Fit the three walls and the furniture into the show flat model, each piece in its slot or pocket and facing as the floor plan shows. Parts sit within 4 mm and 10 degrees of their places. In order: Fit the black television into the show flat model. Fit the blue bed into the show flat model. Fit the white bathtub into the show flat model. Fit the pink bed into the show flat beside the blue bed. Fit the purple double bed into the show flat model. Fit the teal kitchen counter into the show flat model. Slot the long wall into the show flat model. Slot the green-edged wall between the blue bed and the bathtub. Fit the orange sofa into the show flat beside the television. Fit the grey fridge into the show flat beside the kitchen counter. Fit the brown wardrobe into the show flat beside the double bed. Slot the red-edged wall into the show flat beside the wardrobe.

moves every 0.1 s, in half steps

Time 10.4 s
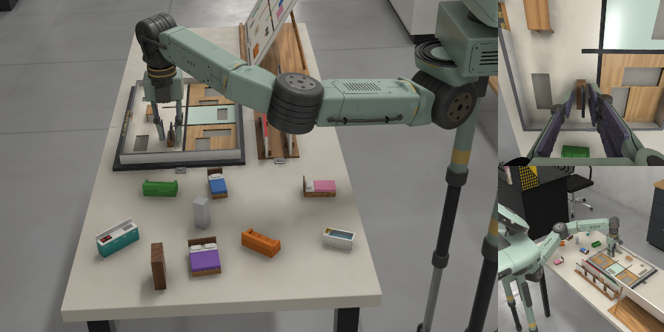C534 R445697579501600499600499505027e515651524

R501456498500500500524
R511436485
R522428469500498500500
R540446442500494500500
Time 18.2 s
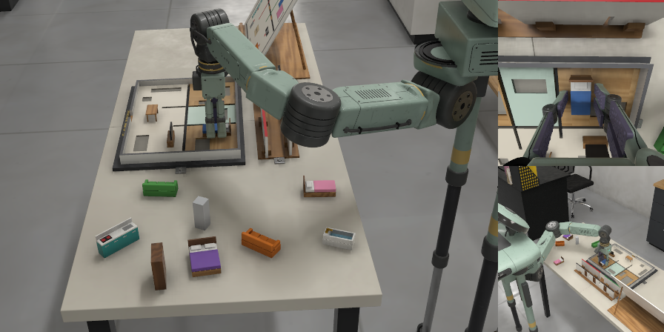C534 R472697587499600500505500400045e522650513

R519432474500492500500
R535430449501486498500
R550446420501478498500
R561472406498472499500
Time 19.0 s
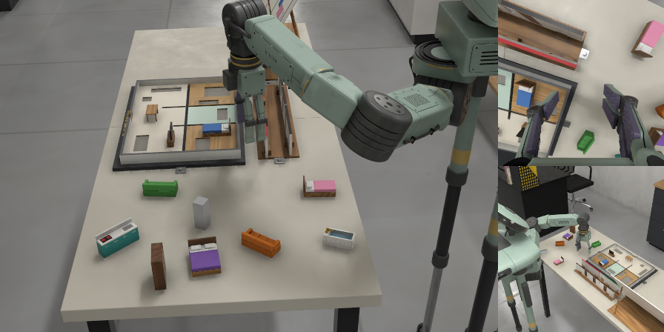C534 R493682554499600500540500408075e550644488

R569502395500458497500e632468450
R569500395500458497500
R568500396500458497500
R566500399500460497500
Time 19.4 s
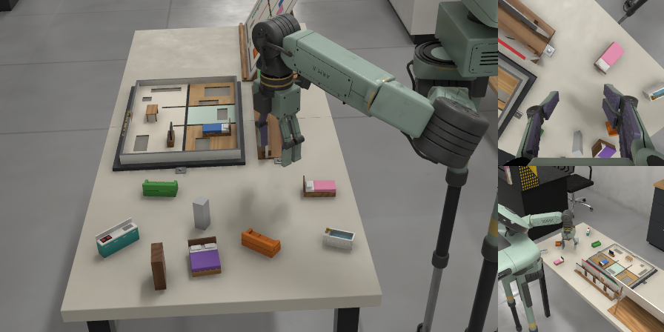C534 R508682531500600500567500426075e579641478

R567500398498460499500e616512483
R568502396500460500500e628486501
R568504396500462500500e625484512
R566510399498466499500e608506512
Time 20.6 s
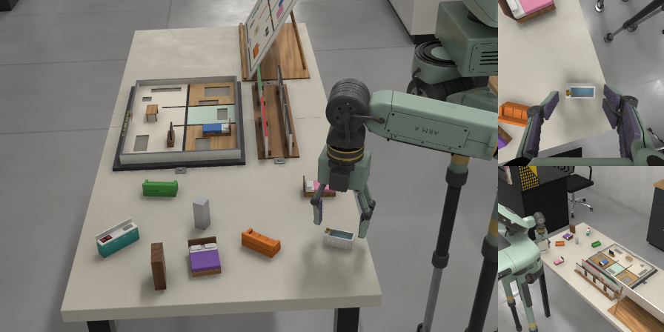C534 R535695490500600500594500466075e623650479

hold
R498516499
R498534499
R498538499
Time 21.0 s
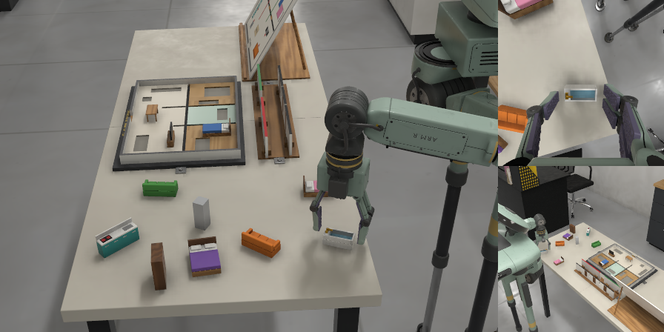C534 R535700490500600500594500466075e623652478

R500532500
R502518501
hold
hold
R500500500500500500477
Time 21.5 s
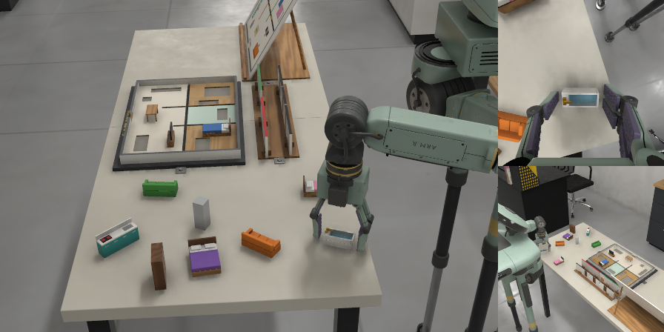C534 R535703490500600500594500466075e624654478

hold
hold
hold
hold
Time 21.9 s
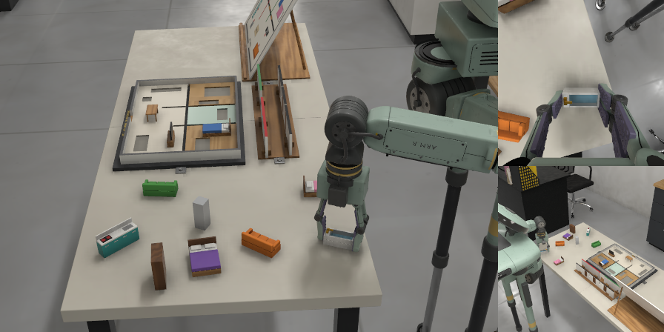C534 R535703490500600500594500466057e624654478

hold
hold
hold
R498476503
R494452508500498500500
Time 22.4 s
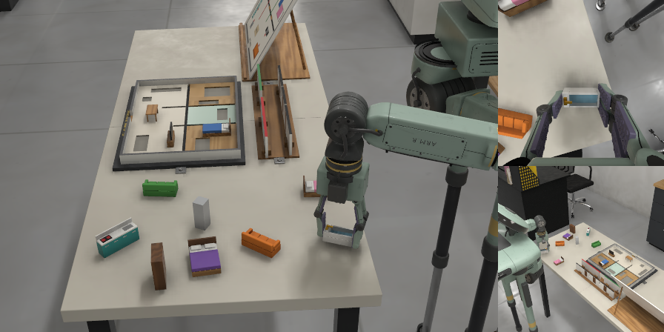C534 R535699491500600500594500466056e623653478

R484430528498488499500
R472422552500476500500
R460438579500466500500
R453462595501460498500e434430509
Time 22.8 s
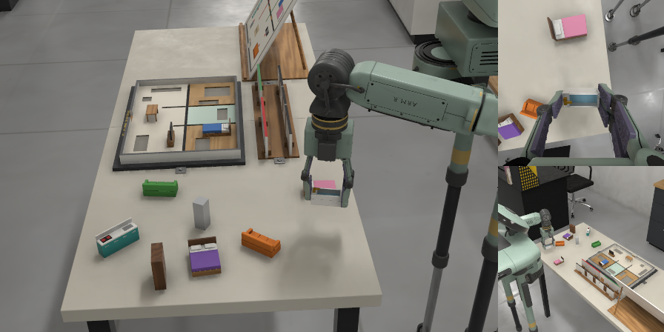C534 R528685504500600499599500486056e615641479

R446480604500456500500e420442508
R444494608502452501500e405476498
R444500608502450501500e391502493
R444502608502446501500e382508499
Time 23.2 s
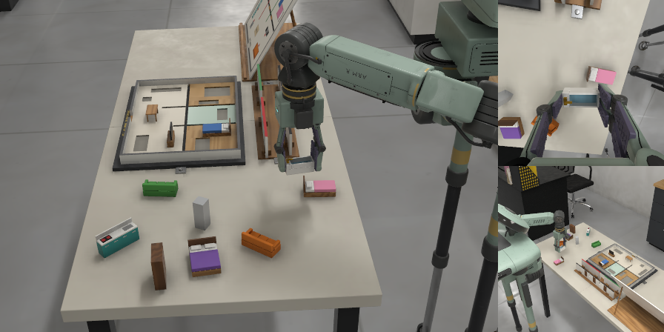C534 R516683528501600499597499523056e594634479

R446502609502444501500e383500511
R446502604502444501500e386498521
R444502608500442503500e377506529
R445502606500442503500e377514539
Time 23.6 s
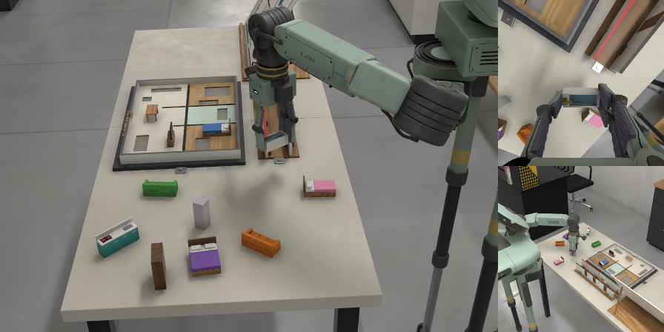C534 R504684551501600499579500561056e567633484

R447500607502442501500e385508550
R444500608502442501500e389504560
R444502608502444501500e397500571
R444502608500446503500e404502578
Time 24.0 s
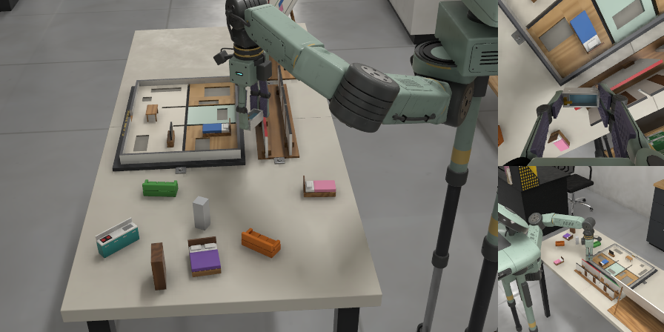C534 R492684574501600499546500589056e543634497

R444502608500448503500e414498584
R444504608502450501500e416512588
R444512605502454501500e423518592
R446524602500458503500e437512590
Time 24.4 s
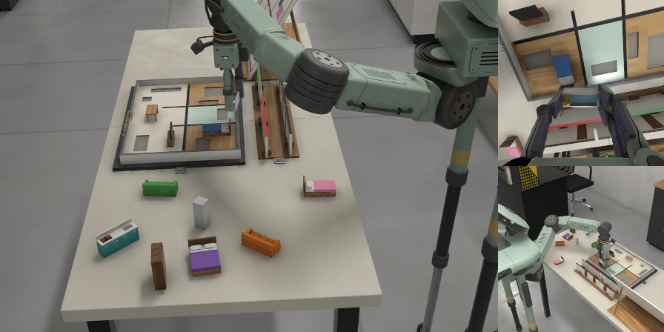C534 R482685595501600500516500599056e524636517

R455540586500464503500
R466554564500472503500
R479552532502486501500
R490538510
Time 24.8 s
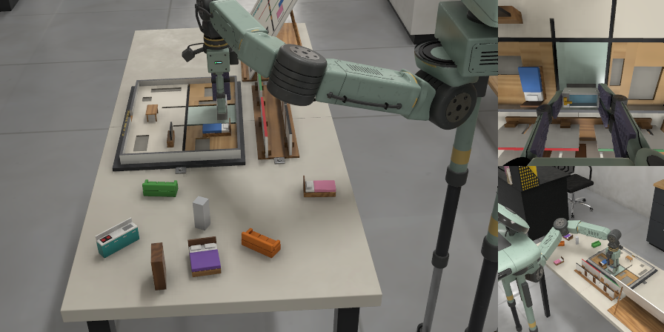C534 R474695610501600500495501600056e516639530

R497520500
hold
R498502499
hold
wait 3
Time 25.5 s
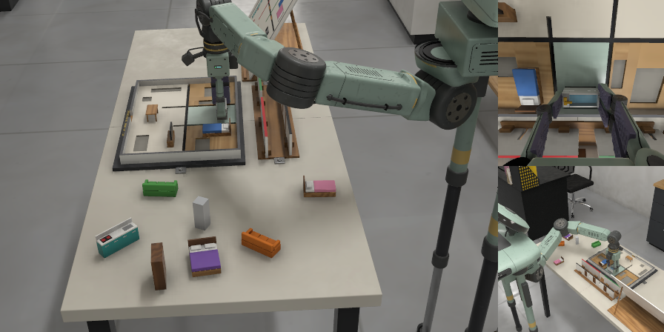C534 R474697610500600500495500600056e516640530

R501502498497500500500
R501504498
R500508500497500500500
R500510500
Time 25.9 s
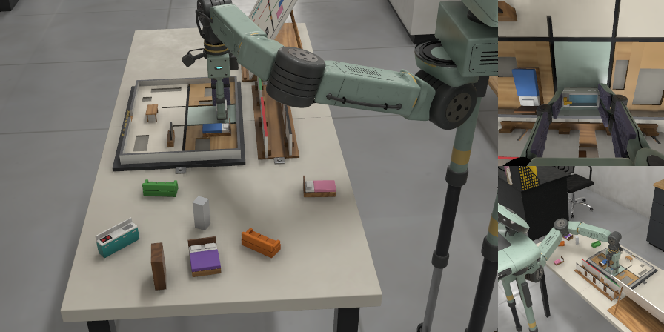C534 R474698610500600498495502600056e516640531

R500508500
R500508500
hold
hold
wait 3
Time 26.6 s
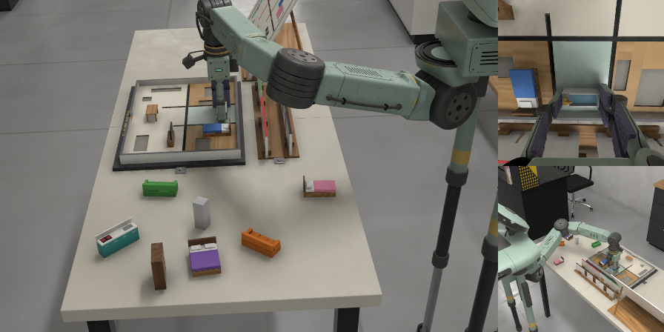C534 R474699610500600498495502600056e515641530

R500502500500500500513
hold
hold
hold
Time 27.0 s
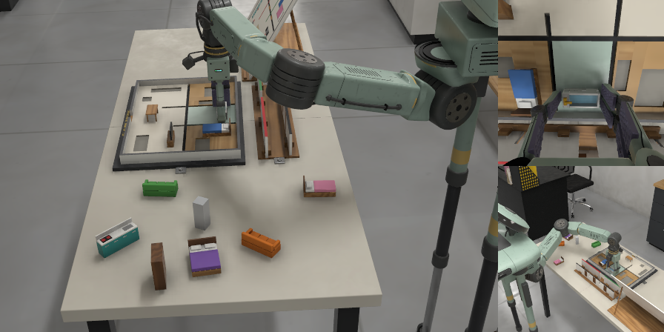C534 R474700610500600498495502600068e515641530

R500500500
hold
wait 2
R500478500
R502456497
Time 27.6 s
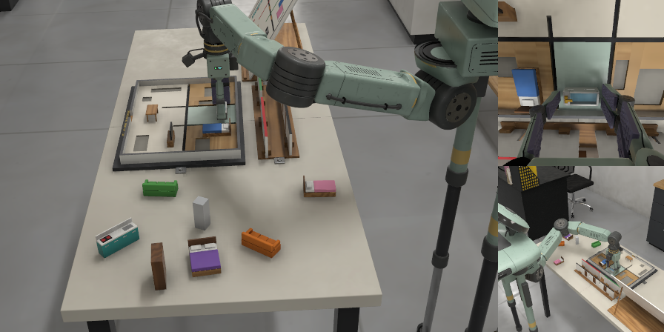C534 R474698610500600498495502600070e516640530

R513438482
R527432460500502500500
R545452434
R560476415
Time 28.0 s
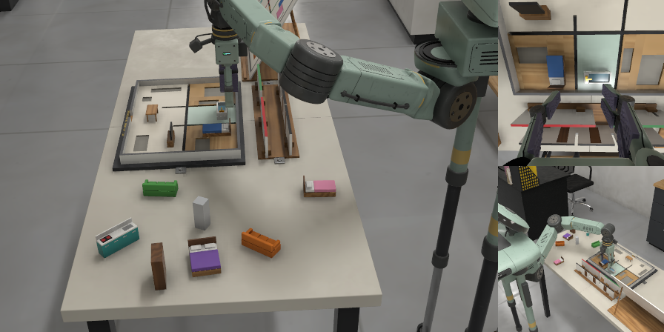C534 R482685599500600498496502600070e522634523

R565492407
R568496403501502498500
R568500403e574514408
R568502403500502497500e578518416
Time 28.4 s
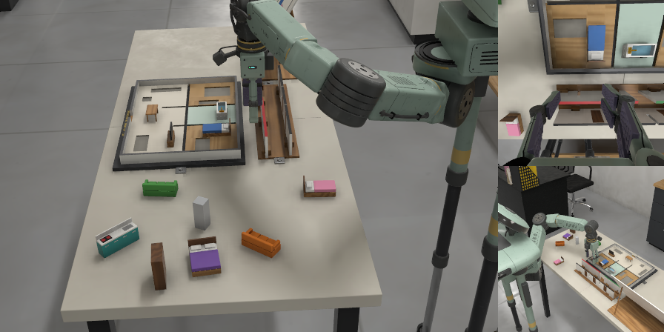C534 R496684578499600499497501600070e538634502

R567502405500502497500e584520422
R565500407e590524427
R567500405498502499500e595528433
R567502405498504499500
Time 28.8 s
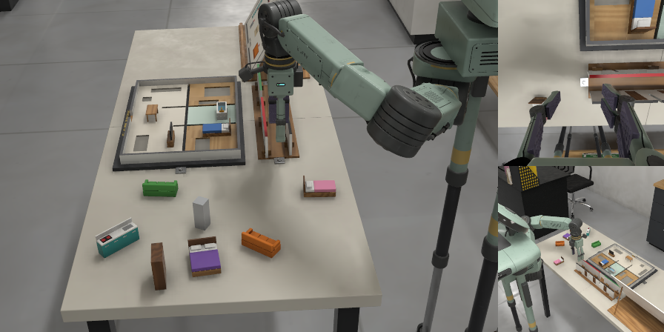C534 R509684560499600499499501600070e558639486

R567504405e615526447
R567508405500502497500e628512460
R563520410e628516470
R559532419501502498482e626514483
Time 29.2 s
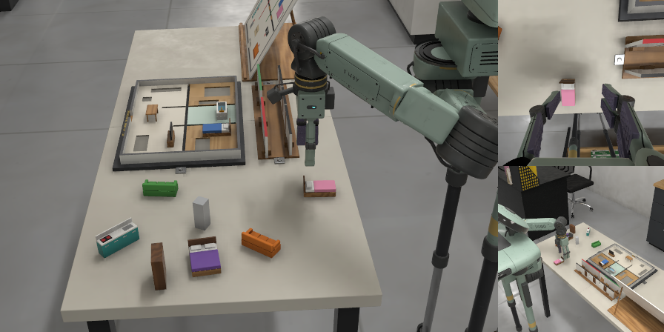C534 R525687537499600500501500600070e585644476

R539540447e589510493
R519538474e540514497
R504524491
R502510497
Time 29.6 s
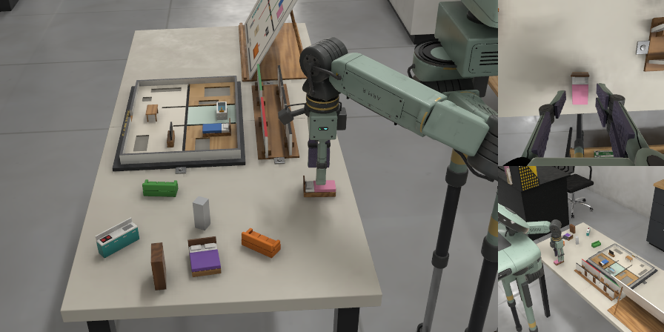C534 R529693532500600500501500600052e598647475

hold
R500500500
hold
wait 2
R498510499
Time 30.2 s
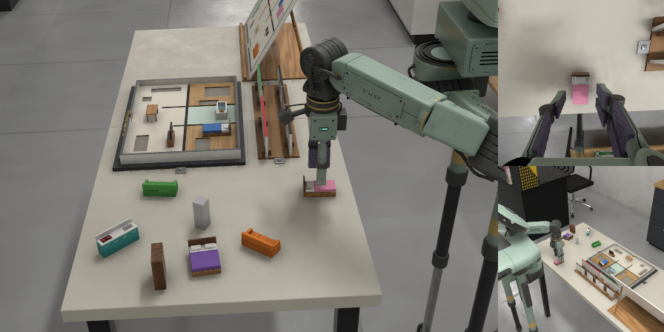C534 R529694531500600500501500600052e598647475

R498522499
R500532500
R501534498500498500500
R501530498
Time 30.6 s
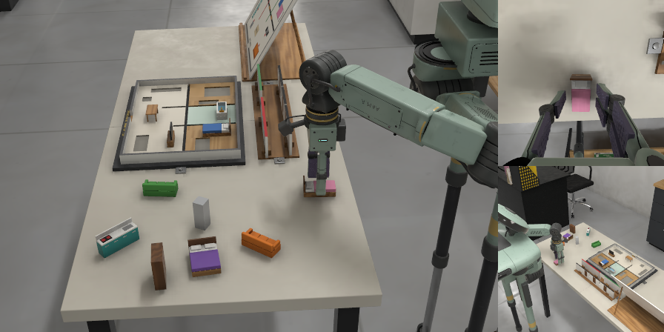C534 R529700531500600500500500600052e598650474

R500520500
R500510500
hold
hold
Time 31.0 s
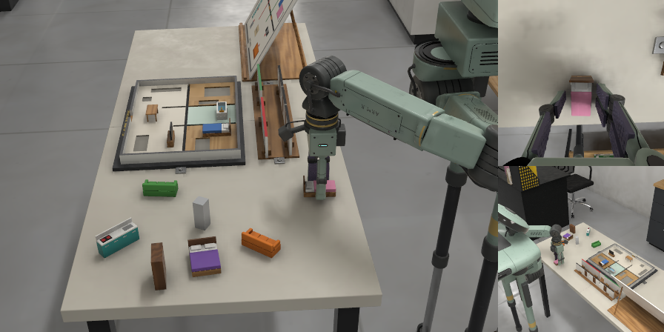C534 R529703531500600500500500600052e598651474

R500500500500500500477
hold
hold
hold
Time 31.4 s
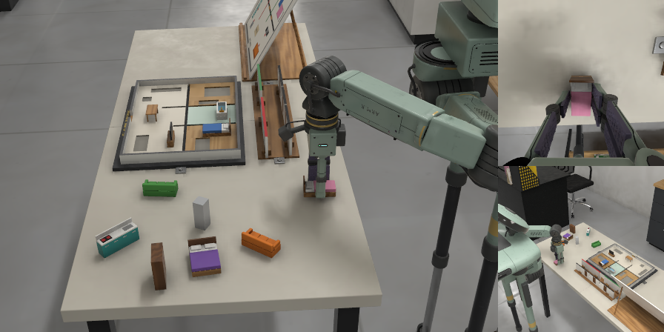C534 R529703531500600500500500600033e598651474

hold
hold
hold
R500500500500500500495
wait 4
R496480502
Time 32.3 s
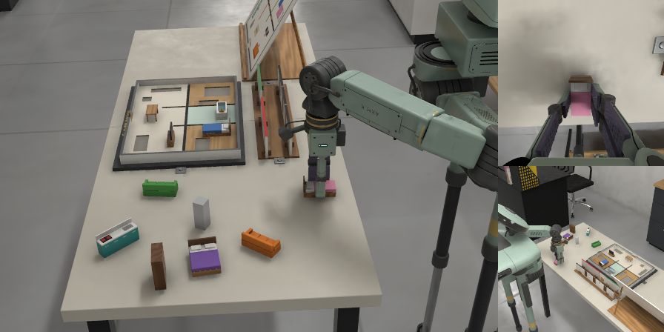C534 R529703531500600500500500600033e598651474

R491458506500498500500
R470442520500482500500
R447438536500464500500
R425452549498448499500
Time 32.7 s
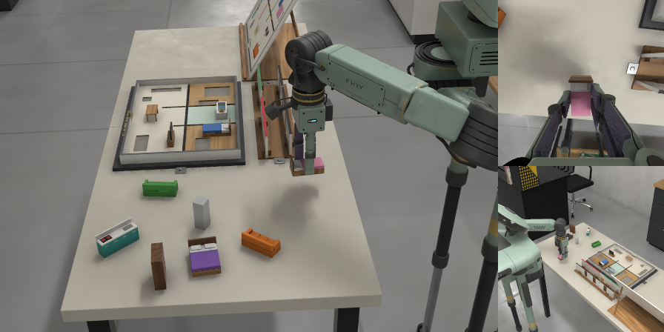C534 R520690537500600500481500598033e590642476

R412470557500438500500e395448535
R409488560500432503500e386488531
R410498559500428503500e388504532
R410500559500426503500e391512537
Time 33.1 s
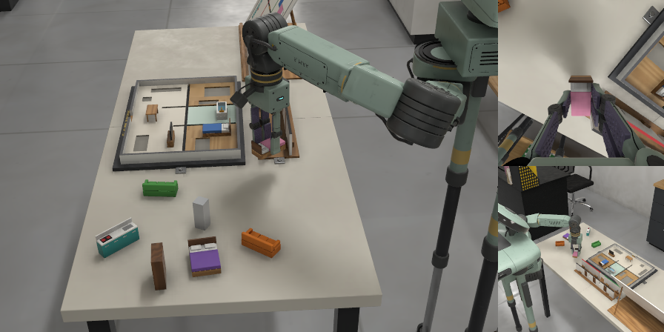C534 R502687548501600499440501580033e565635484

R409502560500424503500e400506546
R406504561500424503500e400512553
R408504559499428502500e409508557
R409508560500432500500e417498566
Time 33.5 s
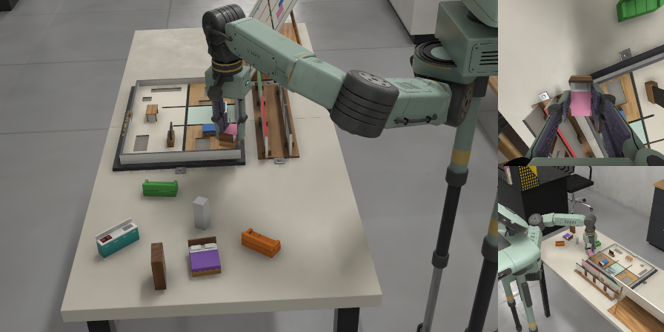C534 R480687563501600499404501529033e543636496

R409512560500438503500
R421526551500450503500
R439538537500466503500
R466542520500482503500
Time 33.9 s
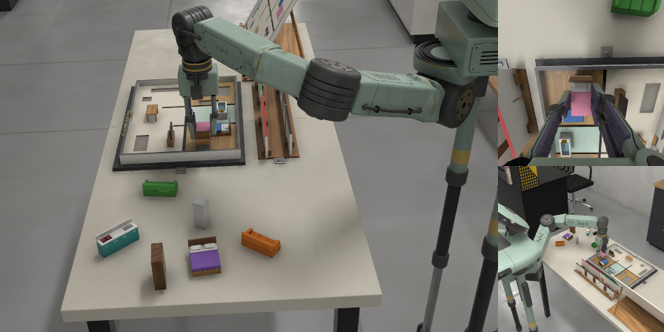C534 R465693574501600500400501496033e529636510

R488538506
R500522497
hold
hold
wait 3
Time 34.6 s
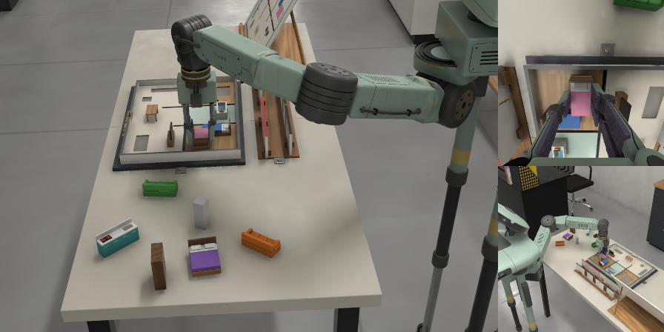C534 R464697574500600500400500495033e528638510

hold
R500502500
R500506500
R502508501
R501508498
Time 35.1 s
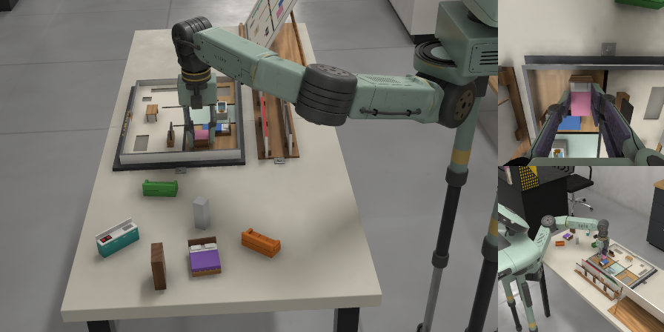C534 R464698574500600500400500495033e528639510

R501508498
R500508500
R500506500
hold
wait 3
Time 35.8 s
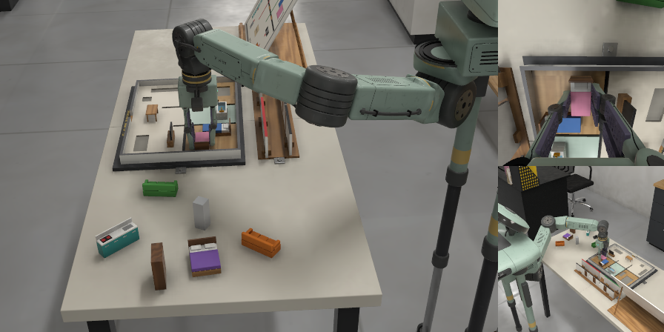C534 R464699574500600500400500495033e528639510

R500502500501502498512
hold
R500502500500500500500
R500500500
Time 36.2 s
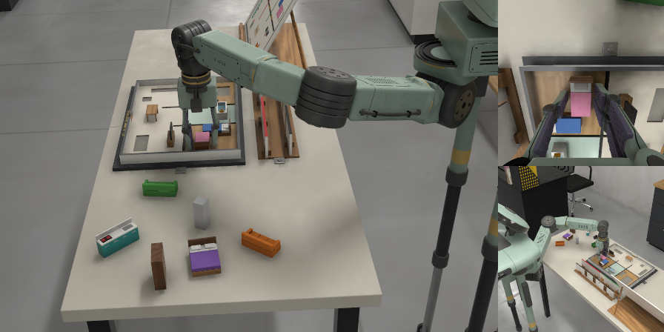C534 R464699574501600500400501496044e528640509

hold
hold
R500478500
R500454500500500500526
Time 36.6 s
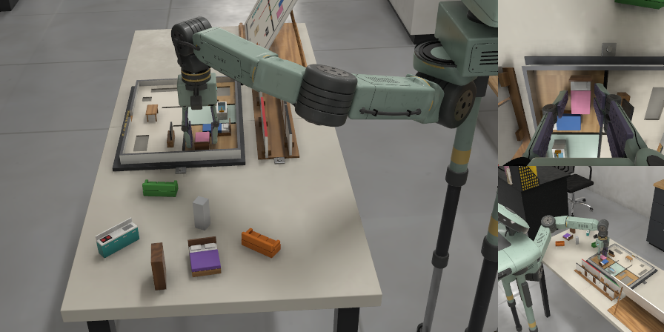C534 R464698574500600500400500496045e528639510

R499426494
R500410483
R503424448500498500500
R506452413500496500500e541490461
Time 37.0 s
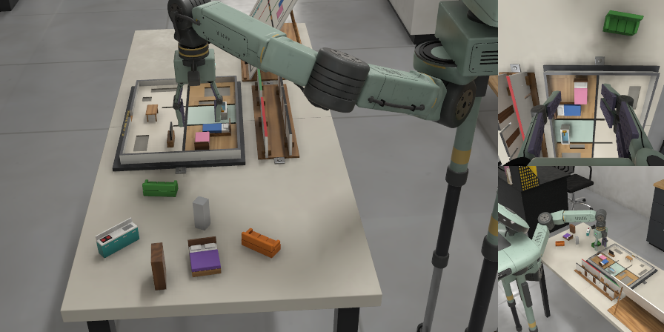C534 R465680566500600500400500495071e532632509

R509474393
R508488387500496500500
R508496390500496500500
R508500390498496499500
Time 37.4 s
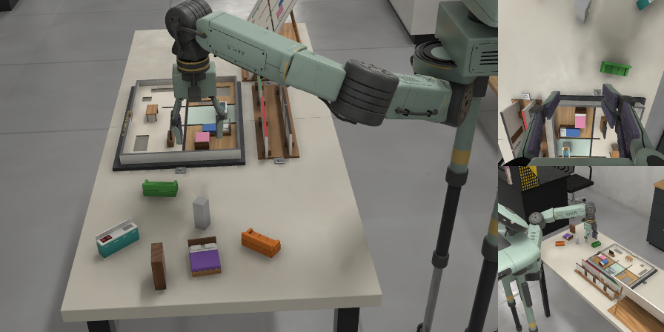C534 R466677544500600501400500493071e543632498

R508500387498494499500
R510500388498494499500
R509500385498494499500
R508502387500496500500
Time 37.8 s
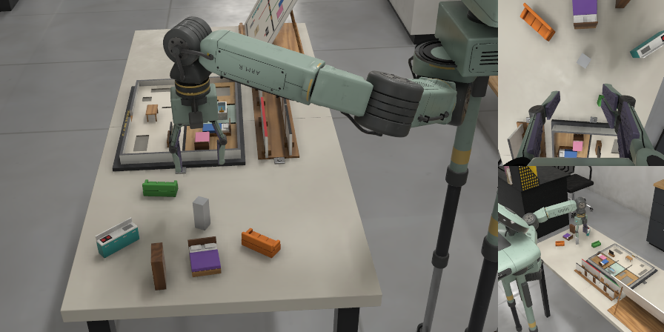C534 R468677516500600500401500488071e552634491

R508502387500496500500e530516475
R508504390497496500500e524516480
R508512387497494500500
R508526394
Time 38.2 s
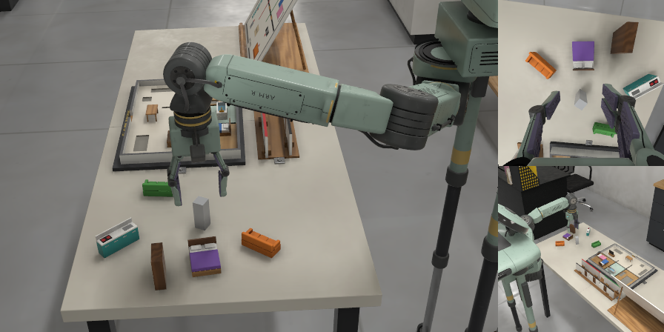C534 R470679491500600500401500484071e558638486

R507548409500496500500
R506566428
R503564458497498500500
R500550483
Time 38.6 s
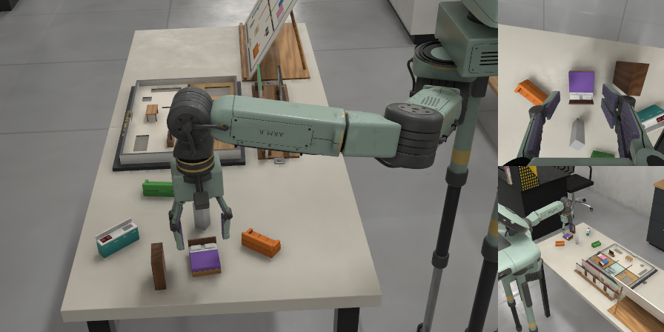C534 R471692478500600500402500483071e560644483

R500526497
R500508500
hold
hold
hold
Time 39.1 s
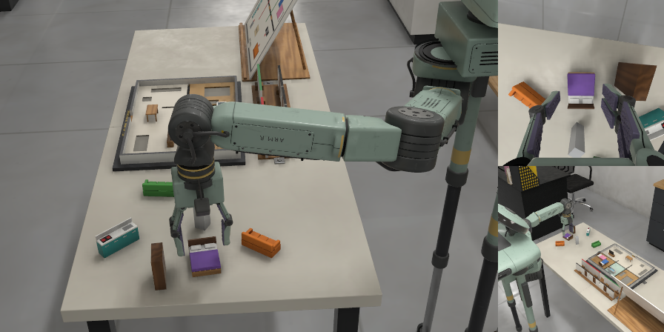C534 R471694478500600499402500483071e561646482

R500518500
R500536500
R500542500
R499534502
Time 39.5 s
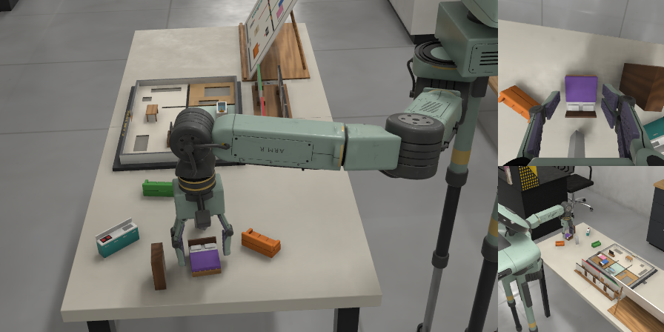C534 R471700478500600499402500483071e561648481

R500520500
hold
hold
R500500500500500500477
hold
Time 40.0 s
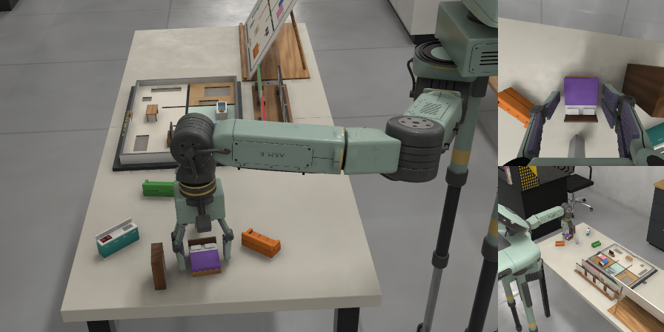C534 R471703478500600499402500483071e561650481

hold
hold
hold
hold
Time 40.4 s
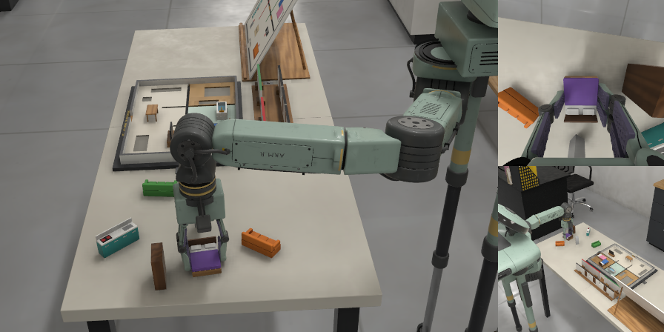C534 R471703478500600499402500483053e561650481

hold
hold
R500476503
R500448507500502500500
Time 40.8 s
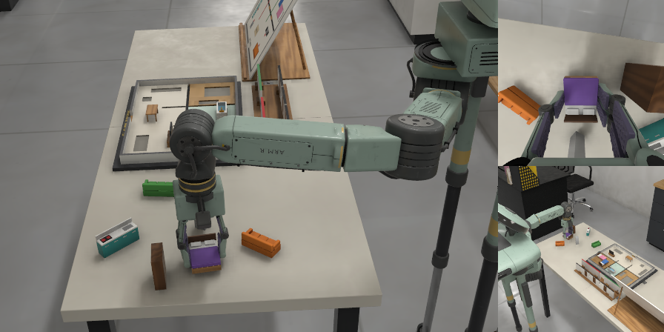C534 R471701478500600499402500483053e561649481

R500422527500508500500
R498410553500516500500
R499422583500524500500
R498446605501528498500
